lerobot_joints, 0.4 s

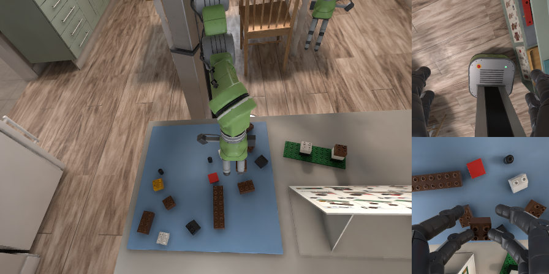R joints 60 -19 61 71 119 148 -51, 270 -529 976, -1 0 -100, -35 94 0, 39, tips 18 -28 146, 18 28 147, -18 18 145, -18 -17 145. L joints -15 -47 82 76 125 142 -130, 370 117 987, 0 0 -100, 0 -100 0, 126, tips 18 74 147, 18 -74 147, -18 -74 147, -18 74 147. Torso joints 816. Base. Camera 390 -801 1565, -33 45 -83, 90 42 -13
{"right_j1.pos": 59.9, "right_j2.pos": -18.8, "right_j3.pos": 60.9, "right_j4.pos": 70.8, "right_j5.pos": 119.1, "right_j6.pos": 148.3, "right_j7.pos": -51.0, "right_grip.pos": 31, "right_thumb_x.pos": 18.4, "right_thumb_y.pos": -27.6, "right_thumb_z.pos": 146.5, "right_index_x.pos": 18.4, "right_index_y.pos": 27.5, "right_index_z.pos": 146.8, "right_middle_x.pos": -18.4, "right_middle_y.pos": 17.7, "right_middle_z.pos": 144.9, "right_ring_x.pos": -18.4, "right_ring_y.pos": -17.2, "right_ring_z.pos": 145.0, "left_j1.pos": -15.3, "left_j2.pos": -47.3, "left_j3.pos": 81.6, "left_j4.pos": 75.6, "left_j5.pos": 124.7, "left_j6.pos": 141.8, "left_j7.pos": -130.0, "left_grip.pos": 100, "left_thumb_x.pos": 18.4, "left_thumb_y.pos": 74.0, "left_thumb_z.pos": 146.6, "left_index_x.pos": 18.4, "left_index_y.pos": -74.1, "left_index_z.pos": 146.5, "left_middle_x.pos": -18.4, "left_middle_y.pos": -74.1, "left_middle_z.pos": 146.5, "left_ring_x.pos": -18.4, "left_ring_y.pos": 74.1, "left_ring_z.pos": 146.5, "t1.pos": 816.1, "forward.pos": 0.0, "left.pos": 0.0, "turn_left.pos": 0.0}

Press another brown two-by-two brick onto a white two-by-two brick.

{"right_j1.pos": 44.8, "right_j2.pos": -16.3, "right_j3.pos": 56.0, "right_j4.pos": 74.2, "right_j5.pos": 117.3, "right_j6.pos": 151.2, "right_j7.pos": -32.5, "right_grip.pos": 31, "right_thumb_x.pos": 18.4, "right_thumb_y.pos": -27.5, "right_thumb_z.pos": 146.8, "right_index_x.pos": 18.4, "right_index_y.pos": 28.2, "right_index_z.pos": 146.8, "right_middle_x.pos": -18.4, "right_middle_y.pos": 1.7, "right_middle_z.pos": 137.7, "right_ring_x.pos": -18.4, "right_ring_y.pos": -1.2, "right_ring_z.pos": 137.9, "left_j1.pos": -15.3, "left_j2.pos": -47.4, "left_j3.pos": 81.6, "left_j4.pos": 75.6, "left_j5.pos": 124.7, "left_j6.pos": 141.8, "left_j7.pos": -130.0, "left_grip.pos": 100, "left_thumb_x.pos": 18.4, "left_thumb_y.pos": 74.0, "left_thumb_z.pos": 146.6, "left_index_x.pos": 18.4, "left_index_y.pos": -74.1, "left_index_z.pos": 146.5, "left_middle_x.pos": -18.4, "left_middle_y.pos": -74.1, "left_middle_z.pos": 146.5, "left_ring_x.pos": -18.4, "left_ring_y.pos": 74.1, "left_ring_z.pos": 146.5, "t1.pos": 816.1, "forward.pos": 0.0, "left.pos": 0.1, "turn_left.pos": 0.0}
